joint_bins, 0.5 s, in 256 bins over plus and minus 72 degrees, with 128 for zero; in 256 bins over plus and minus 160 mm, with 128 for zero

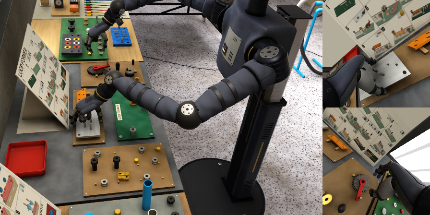R joints 93 64 -102 90 78 -46 23, 620 -367 112, 0 0 -100, 99 16 0, 42, tips 15 18 124, 24 75 125, 6 75 125, -10 40 66, -21 39 60. L joints 63 15 -67 69 32 -69 52, 687 57 23, 0 0 -100, -100 0 0, 84, tips 15 2 125, 23 -98 127, 6 -96 125, -10 -40 64, -21 -39 58. Torso joints 710. Base. Camera 685 1109 890, -21 -77 -60, -97 21 8

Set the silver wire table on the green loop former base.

128 129 128 129 128 128 128 110 128 128 128 128 128 128 128 128 128 128 128 128 128 128 128 132 133 128 141 131 119 132 181 128 124 127 128 130 128 128 131 128 128 128 124 128 127 126 128 128 128 128
